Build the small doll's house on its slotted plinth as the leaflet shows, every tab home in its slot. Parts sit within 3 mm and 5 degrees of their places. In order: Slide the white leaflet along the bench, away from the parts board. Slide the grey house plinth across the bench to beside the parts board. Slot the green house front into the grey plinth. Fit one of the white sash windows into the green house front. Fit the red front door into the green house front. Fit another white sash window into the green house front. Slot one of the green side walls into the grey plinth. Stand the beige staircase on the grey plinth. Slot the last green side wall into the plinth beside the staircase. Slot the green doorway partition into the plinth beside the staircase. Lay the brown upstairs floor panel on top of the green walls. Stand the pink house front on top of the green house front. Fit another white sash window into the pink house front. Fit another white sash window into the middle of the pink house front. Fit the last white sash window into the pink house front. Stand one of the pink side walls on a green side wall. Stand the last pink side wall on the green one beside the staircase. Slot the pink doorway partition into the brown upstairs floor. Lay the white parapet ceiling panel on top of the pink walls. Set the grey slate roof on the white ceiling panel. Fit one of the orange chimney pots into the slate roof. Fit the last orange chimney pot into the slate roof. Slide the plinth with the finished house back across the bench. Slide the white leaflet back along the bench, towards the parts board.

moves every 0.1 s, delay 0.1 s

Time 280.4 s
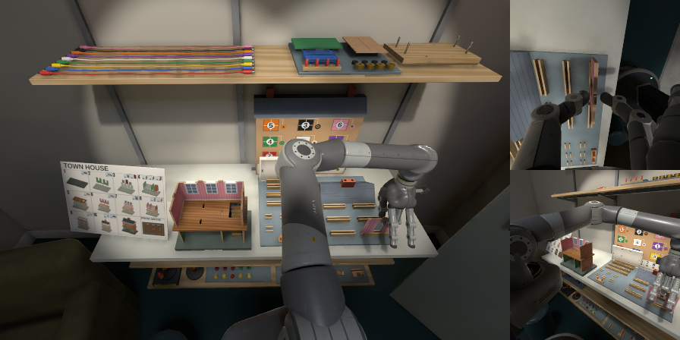C544 R626692384499600491501491400018t500478676i530625657m500520678r470624657e530608370

R500503500
hold
Rt500505500m500495500
Rm500494500
Rt500505500m500494500
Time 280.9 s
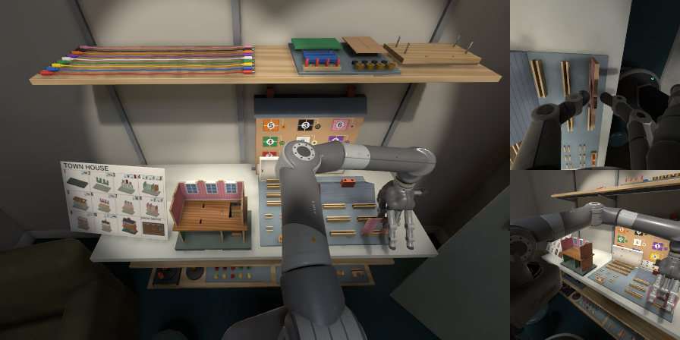C544 R626693384500600491501491400017t500479676i530625657m500519678r470624657e531609371

Rt500505500m500494500
Rt500505500m500494500
Rt500505500m500494500
Rt500504498m500493497
